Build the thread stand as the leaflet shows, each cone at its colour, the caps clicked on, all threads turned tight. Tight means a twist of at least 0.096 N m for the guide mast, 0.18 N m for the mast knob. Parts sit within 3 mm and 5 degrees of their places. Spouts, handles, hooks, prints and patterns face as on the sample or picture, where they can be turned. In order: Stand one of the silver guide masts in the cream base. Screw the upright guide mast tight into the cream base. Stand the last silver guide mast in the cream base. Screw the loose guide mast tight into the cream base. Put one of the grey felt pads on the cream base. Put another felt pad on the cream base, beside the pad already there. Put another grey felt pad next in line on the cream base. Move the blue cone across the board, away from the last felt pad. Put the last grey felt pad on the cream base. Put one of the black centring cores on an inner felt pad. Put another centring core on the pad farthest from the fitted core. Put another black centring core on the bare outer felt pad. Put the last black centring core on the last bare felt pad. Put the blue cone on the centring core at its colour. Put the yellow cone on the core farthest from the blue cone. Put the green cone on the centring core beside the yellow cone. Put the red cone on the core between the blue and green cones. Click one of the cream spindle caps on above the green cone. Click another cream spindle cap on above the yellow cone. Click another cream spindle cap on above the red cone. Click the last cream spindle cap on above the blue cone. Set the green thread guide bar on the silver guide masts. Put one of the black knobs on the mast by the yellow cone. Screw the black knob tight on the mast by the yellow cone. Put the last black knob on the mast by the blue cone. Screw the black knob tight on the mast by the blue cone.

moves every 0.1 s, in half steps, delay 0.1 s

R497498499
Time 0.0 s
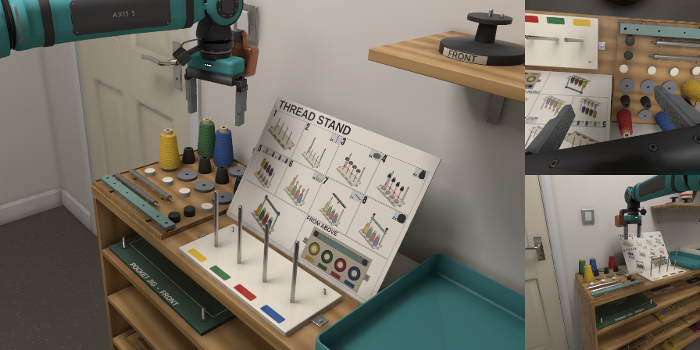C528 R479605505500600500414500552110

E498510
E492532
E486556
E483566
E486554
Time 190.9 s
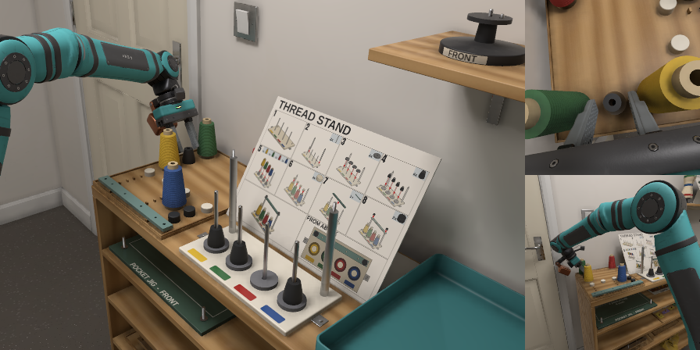C528 R455658577536585462428500431043

R499506499
hold
hold
hold
R500498497500500500481
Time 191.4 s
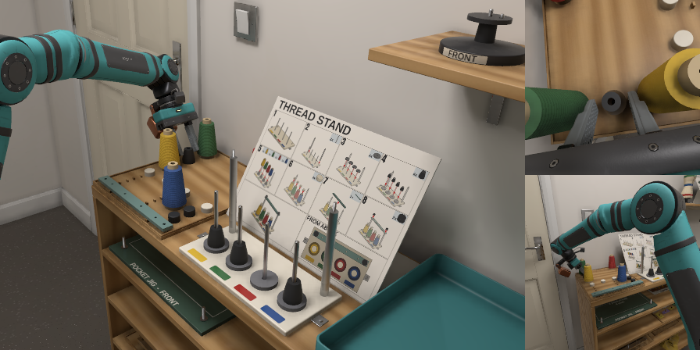C528 R455659577536585462428500431043

hold
hold
hold
R500496497
R500486497500500500494
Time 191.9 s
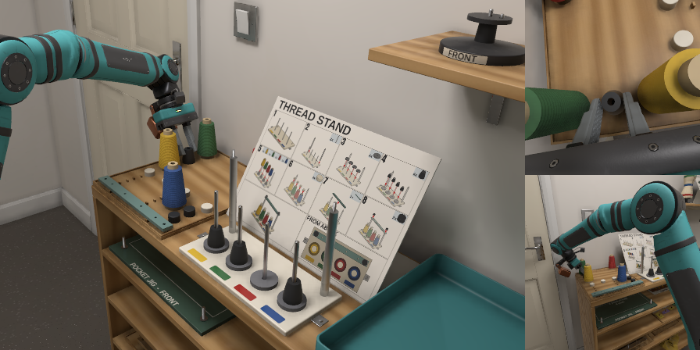C528 R455660577536585462428500431029

R501472499501500501500
R501446499503500503500
R501420499504502504500
R503394491507506504500
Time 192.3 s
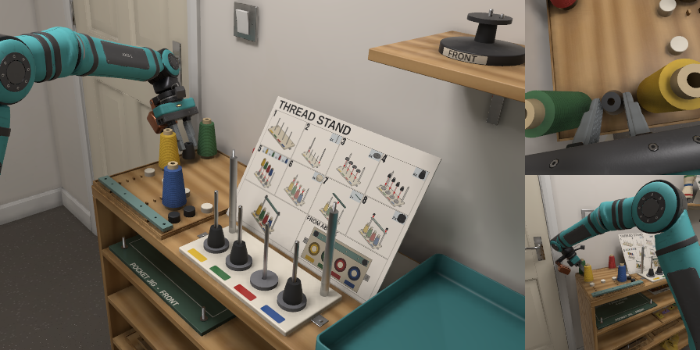C528 R455654577535586463428500431029

R502384480509514505500
R504392452507534504500
R506408422504558504500
R506434389503584503500
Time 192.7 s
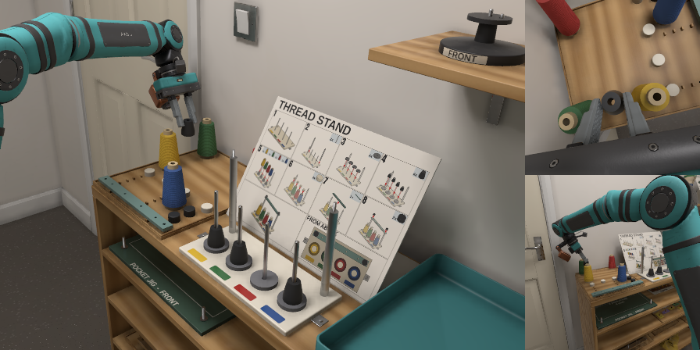C528 R455635573528588463420501440029

R507450363502602501500
R506458347500612500500
R508462344499618502500
R507464344498618502500
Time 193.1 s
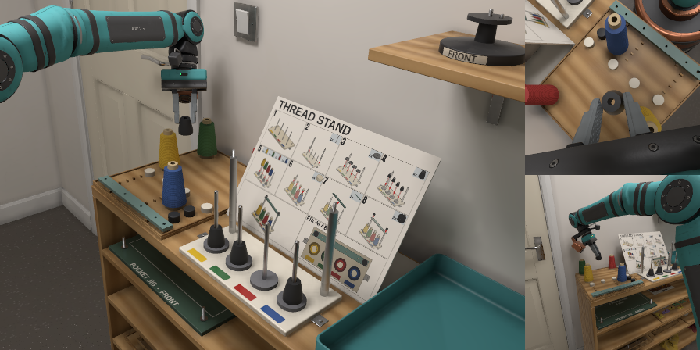C528 R457627549502589455400501497029

R509466345498618502500
R517470350498618500500
R526476357498618501500
R538482368497618502500
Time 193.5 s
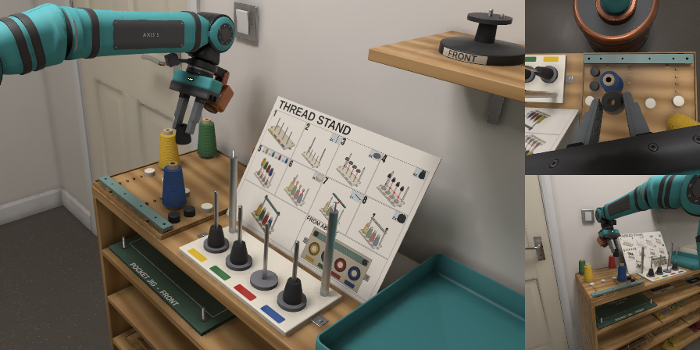C528 R459621523471589465423500564029

R546488376496618504500
R550492379497618505500
R553492379498616505500
R553492379499616506500
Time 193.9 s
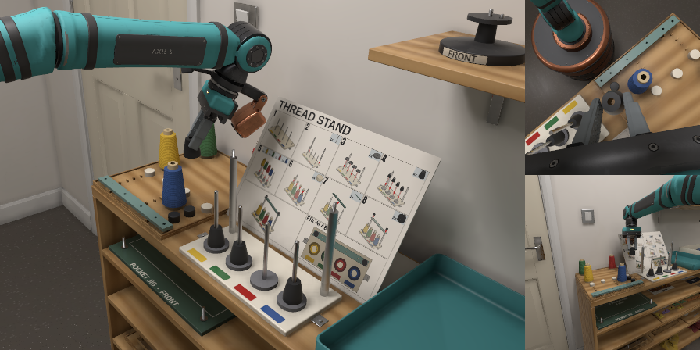C528 R467620501452587493484500599029

R554492381500616504500
R556492387500618504500
R558494393501618502500
R561494404501618502500
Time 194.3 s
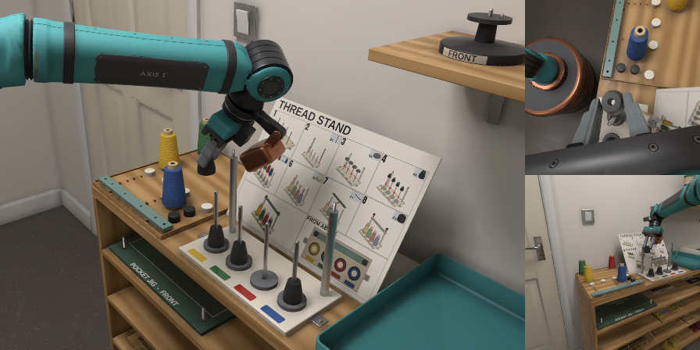C528 R477619480456585528553500585029

R563494412500616500500
R564494421499616499500
R567494424499618497500
R569498427499618497500
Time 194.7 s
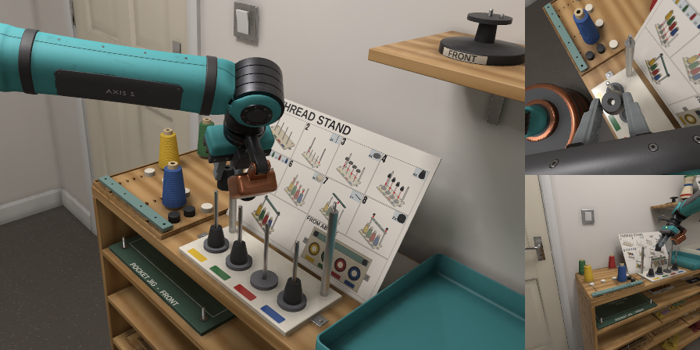C528 R489618465484585550596501529029

R569504427498618498500
R568510432498612498500
R561518438498600498500
R547516453499578496500
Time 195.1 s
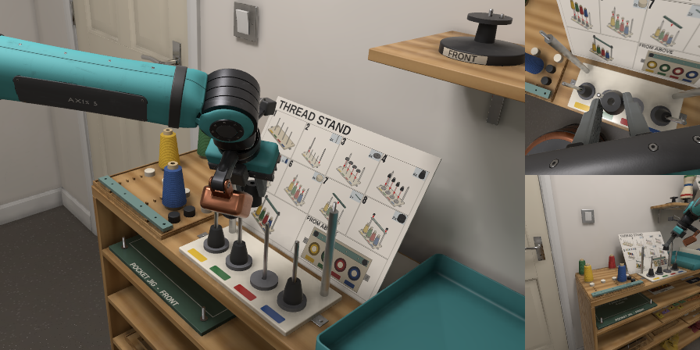C528 R501619452520585549592501461029

R533514467499554498500
R518506483499528498500
R507502492499512498500
hold
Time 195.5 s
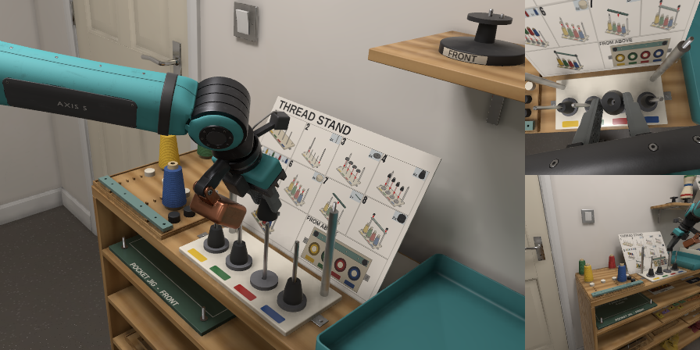C528 R507622447534585540576501434029

hold
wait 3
R496498501
R494498502
hold
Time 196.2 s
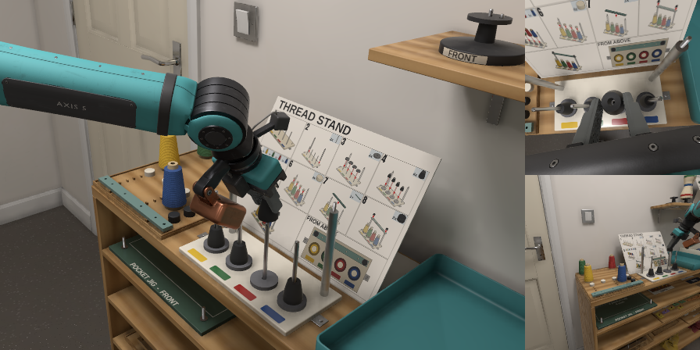C528 R507622447535585540575500434029

hold
R497496500
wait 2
R497500500
R497502500
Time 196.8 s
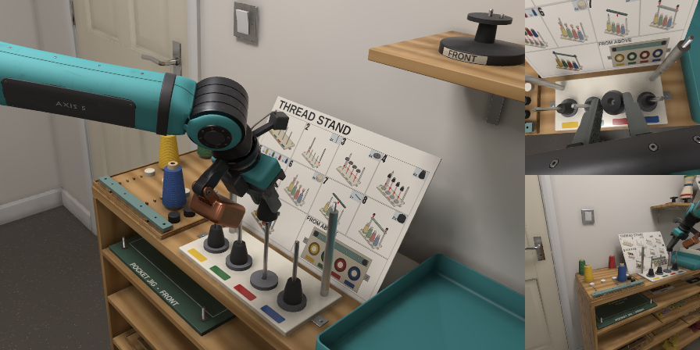C528 R507622447535585540575500434029

R497508500
R499514498
R499526498
R499536498
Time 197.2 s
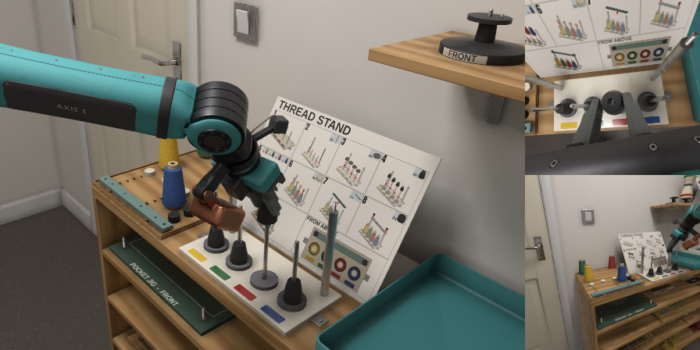C528 R507624447535585540575500434029

R497550500
R497564500
R497578500
R497588500
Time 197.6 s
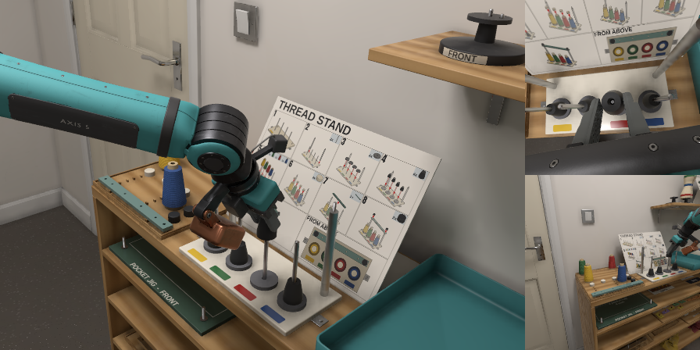C528 R507634447535585540575500434029

R497590500
R497584500
R496570498
R496556498
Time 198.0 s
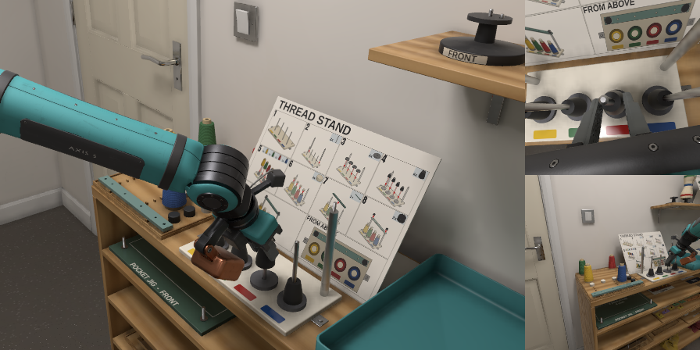C528 R507649447535585540575500434029

R497536497
R499520498
hold
R497500500
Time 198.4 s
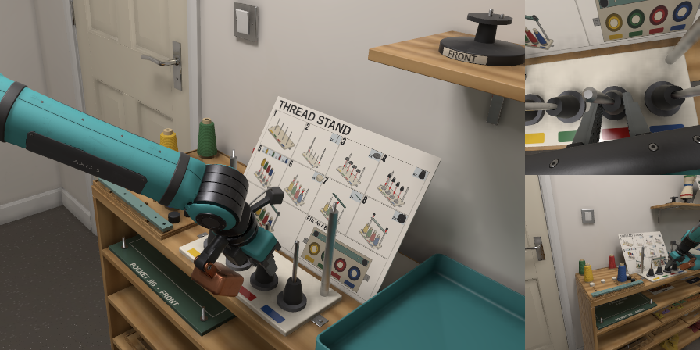C528 R507656447535585540575500434029

hold
hold
R497496500500500500511
hold
hold
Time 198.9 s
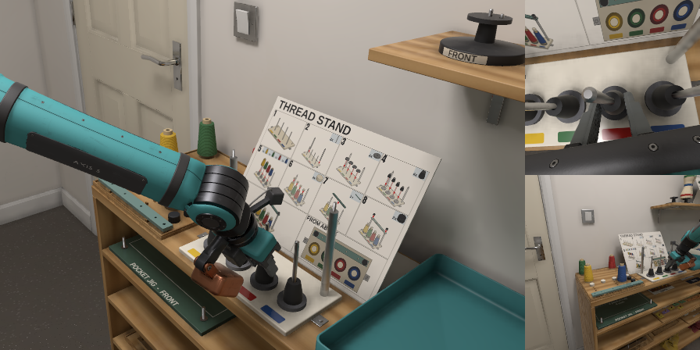C528 R507656447535585540575500434040

hold
R497492500
R496482498500498500500
R489462494500496500500
R477438486500494500500
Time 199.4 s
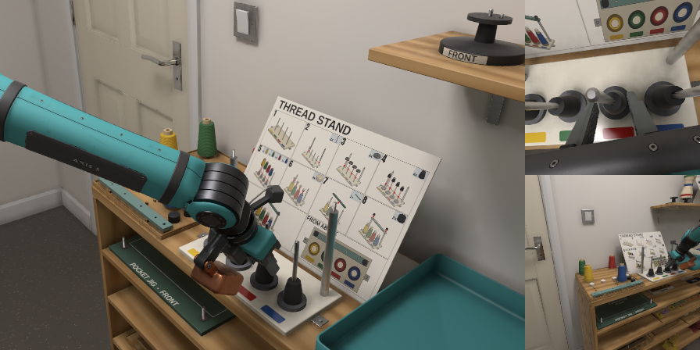C528 R507655447534585540576500434040

R462414480498490501500
R448398479495486504500
R435398494489484506516
R426410522481484512500
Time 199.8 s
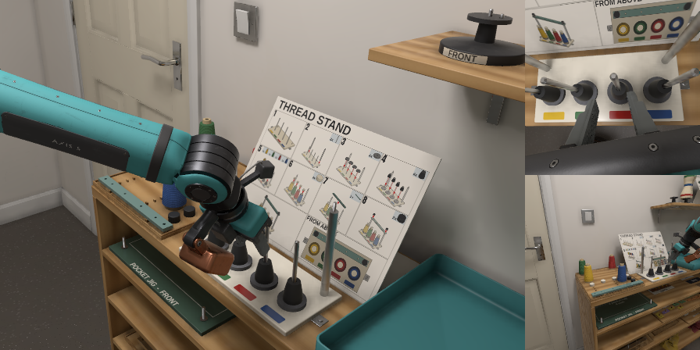C528 R500640444531586540580500439040

R421428558473486517500
R419446589466488524500
R418462611464490525500
R420476626465490523500
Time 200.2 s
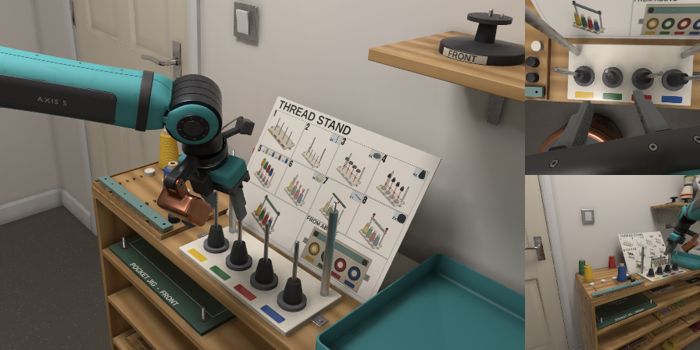C528 R487628454518594527584500446056

R422488635470490519500
R427498641476492515500
R429508642484492512500
R429512641487492510500
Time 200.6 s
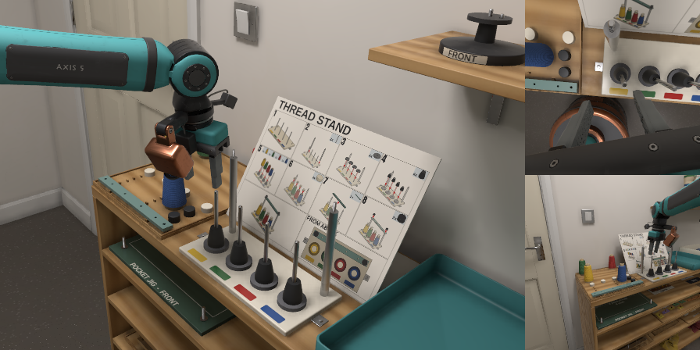C528 R474626477507599510587499450056

R428514637491492508500
R430518630492494507500
R434518619494496506500
R440518606494496505500
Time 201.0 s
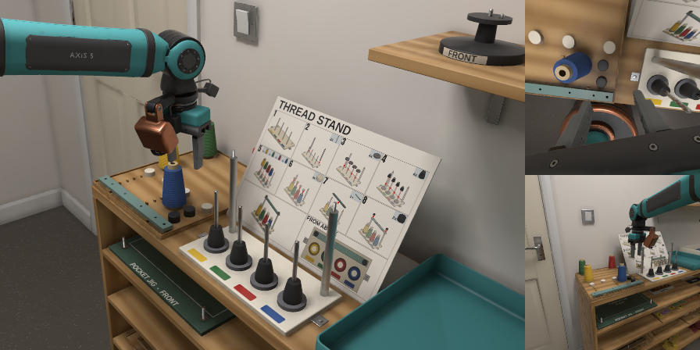C528 R462629500503600504589499454056

R449516589495496503500
R462512567497496504500
R474508542499498503500
hold
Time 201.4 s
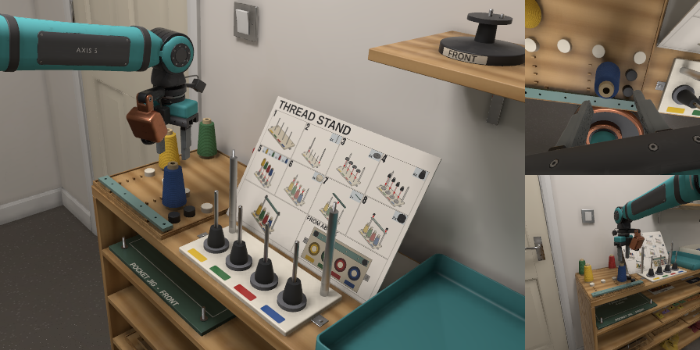C528 R454632515501600500590499456056

R495500507
R498498501500500500500
hold
hold
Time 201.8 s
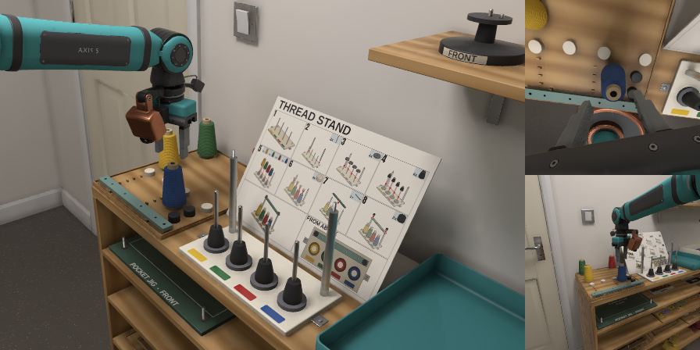C528 R453632517500600500590500456056

R499502498
R499508498
R499522498
R499534498
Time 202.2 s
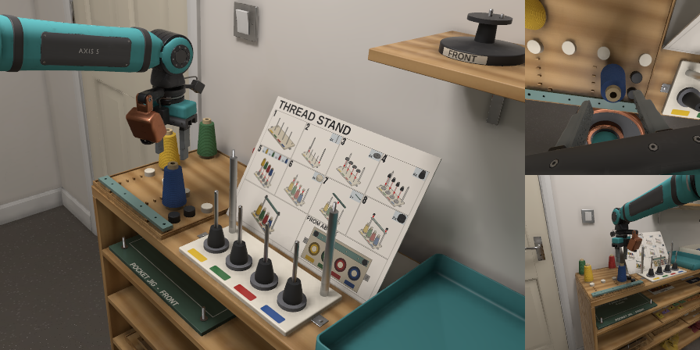C528 R453633517500600500590500456056

R499548498
R500552500
R499550498
R500542500
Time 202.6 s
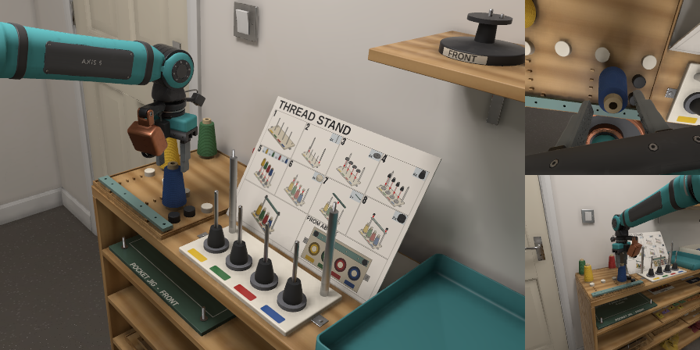C528 R453642517500600500590500456056

R499528498
R499516498
hold
hold
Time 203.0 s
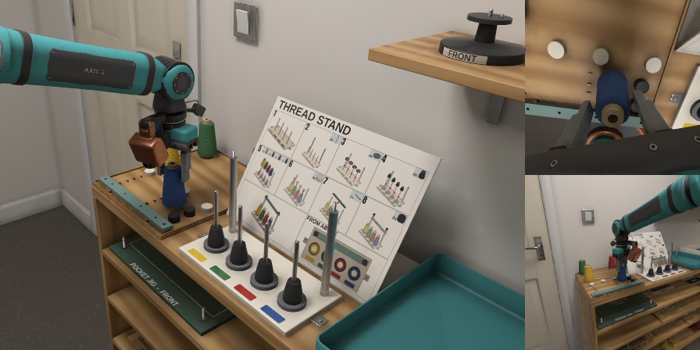C528 R454647517500600500590500456056

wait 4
R499498498
hold
hold
R499498498500498500482
hold
hold
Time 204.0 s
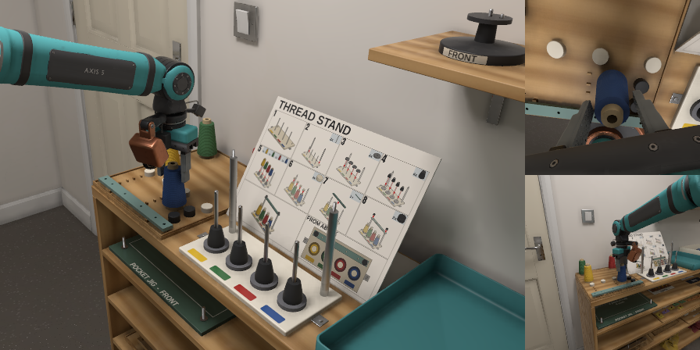C528 R454647517500600500590500456045

hold
R499494498
R498486496500502500493
R503472483500502500504
R507456463
